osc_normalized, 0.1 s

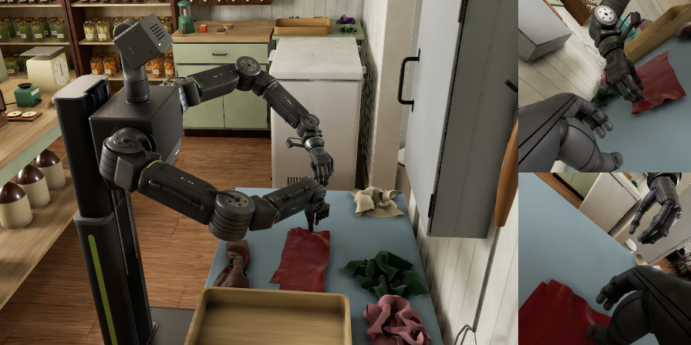R 536 33 806, 1 2 -100, 21 98 2, 27, tips 12 20 105, 20 59 106, 5 59 105, -9 34 55, -18 32 50. L 553 194 865, 12 -29 -95, -39 87 -31, 27, tips 12 -20 104, 20 -59 105, 5 -59 105, -8 -34 56, -18 -33 50. Base. Camera 561 -1253 1675, -13 87 -47, 99 13 -3

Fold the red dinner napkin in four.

[0.025, -0.002, 0.004, 0.016, -0.009, -0.106, 0.31, 0.000, 0.000, 0.000, 0.000, 0.000, 0.000, 0.000, 0.000, 0.000, 0.000, 0.000, 0.000, 0.000, 0.000, 0.000, 0.000, 0.000, 0.000, 0.000, 0.000, 0.000, 0.34, 0.000, 0.000, 0.000, 0.000, 0.000, 0.000, 0.000, 0.000, 0.000, 0.000, 0.000, 0.000, 0.000, 0.000, 0.000, 0.000, 0.000, 0.000]
